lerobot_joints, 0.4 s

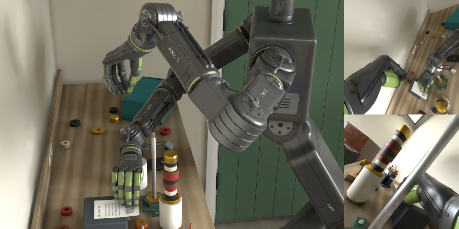R joints 59 -14 -97 50 -12 30 70, 366 335 84, -11 68 -73, -11 72 69, 2, tips 15 36 124, 21 53 125, 4 54 125, -13 49 121, -27 50 109. L joints 111 81 -75 121 100 -83 20, 382 302 392, 0 0 -100, -91 42 0, 0, tips 15 -41 124, 21 -51 126, 4 -50 125, -13 -51 121, -27 -53 109. Torso joints 454. Base. Camera 76 1481 933, 15 -88 -45, -99 -16 0
{"right_j1.pos": 58.9, "right_j2.pos": -13.7, "right_j3.pos": -97.0, "right_j4.pos": 50.0, "right_j5.pos": -11.8, "right_j6.pos": 29.8, "right_j7.pos": 70.4, "right_grip.pos": 2, "right_thumb_x.pos": 15.3, "right_thumb_y.pos": 36.2, "right_thumb_z.pos": 123.9, "right_index_x.pos": 20.8, "right_index_y.pos": 52.7, "right_index_z.pos": 125.0, "right_middle_x.pos": 3.8, "right_middle_y.pos": 53.9, "right_middle_z.pos": 124.7, "right_ring_x.pos": -12.9, "right_ring_y.pos": 48.5, "right_ring_z.pos": 121.5, "right_little_x.pos": -27.3, "right_little_y.pos": 50.3, "right_little_z.pos": 109.3, "left_j1.pos": 111.0, "left_j2.pos": 80.7, "left_j3.pos": -74.6, "left_j4.pos": 121.1, "left_j5.pos": 100.1, "left_j6.pos": -83.4, "left_j7.pos": 19.6, "left_grip.pos": 0, "left_thumb_x.pos": 14.7, "left_thumb_y.pos": -41.1, "left_thumb_z.pos": 124.3, "left_index_x.pos": 21.3, "left_index_y.pos": -51.1, "left_index_z.pos": 125.7, "left_middle_x.pos": 4.5, "left_middle_y.pos": -49.8, "left_middle_z.pos": 125.0, "left_ring_x.pos": -12.7, "left_ring_y.pos": -50.8, "left_ring_z.pos": 121.4, "left_little_x.pos": -27.4, "left_little_y.pos": -53.3, "left_little_z.pos": 109.2, "t1.pos": 454.4, "forward.pos": 0.0, "left.pos": 0.0, "turn_left.pos": 0.0}

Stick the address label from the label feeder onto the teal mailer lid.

{"right_j1.pos": 59.4, "right_j2.pos": -13.7, "right_j3.pos": -97.2, "right_j4.pos": 50.5, "right_j5.pos": -11.8, "right_j6.pos": 29.3, "right_j7.pos": 70.9, "right_grip.pos": 0, "right_thumb_x.pos": 15.6, "right_thumb_y.pos": 51.1, "right_thumb_z.pos": 119.9, "right_index_x.pos": 19.9, "right_index_y.pos": 43.5, "right_index_z.pos": 122.3, "right_middle_x.pos": 4.5, "right_middle_y.pos": 49.4, "right_middle_z.pos": 123.7, "right_ring_x.pos": -11.9, "right_ring_y.pos": 47.1, "right_ring_z.pos": 120.8, "right_little_x.pos": -27.2, "right_little_y.pos": 50.2, "right_little_z.pos": 109.3, "left_j1.pos": 111.0, "left_j2.pos": 80.7, "left_j3.pos": -74.7, "left_j4.pos": 121.1, "left_j5.pos": 100.1, "left_j6.pos": -83.4, "left_j7.pos": 19.6, "left_grip.pos": 0, "left_thumb_x.pos": 15.2, "left_thumb_y.pos": -45.5, "left_thumb_z.pos": 122.3, "left_index_x.pos": 20.6, "left_index_y.pos": -47.7, "left_index_z.pos": 124.3, "left_middle_x.pos": 4.5, "left_middle_y.pos": -49.8, "left_middle_z.pos": 125.0, "left_ring_x.pos": -12.7, "left_ring_y.pos": -50.7, "left_ring_z.pos": 121.5, "left_little_x.pos": -27.4, "left_little_y.pos": -53.4, "left_little_z.pos": 109.2, "t1.pos": 454.3, "forward.pos": 0.0, "left.pos": 0.0, "turn_left.pos": 0.0}
